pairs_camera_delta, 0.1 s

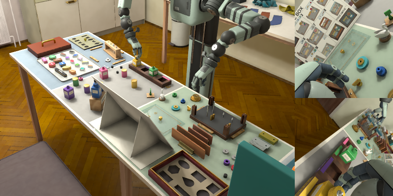R -63 -255 1921, -3 84 55, 59 46 -67, 16, tips 12 23 104, 20 52 105, 5 53 105, -8 37 47. L 261 -59 1586, 1 83 56, 78 -35 52, 51, tips 12 -8 104, 20 -70 105, 6 -71 106, -8 -34 56. Base. Camera 942, 0 -83 -56

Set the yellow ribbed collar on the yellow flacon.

R: position x=-1 y=+1 z=+1 rotation rx=-0.5 ry=+22.3 rz=+14.3 grip=-15 thumb thumb_x=+3 thumb_y=+18 thumb_z=-6 index index_x=-2 index_y=-10 index_z=-3 middle middle_x=+0 middle_y=-7 middle_z=-3 ring ring_x=+0 ring_y=+0 ring_z=+0 | L: position x=+0 y=+0 z=+0 grip=+1 thumb thumb_x=+0 thumb_y=+0 thumb_z=+0 index index_x=+0 index_y=+1 index_z=+0 middle middle_x=+0 middle_y=+0 middle_z=+0 ring ring_x=+0 ring_y=+0 ring_z=+0 | base forward=+0 left=+0 turn_left=+0.0
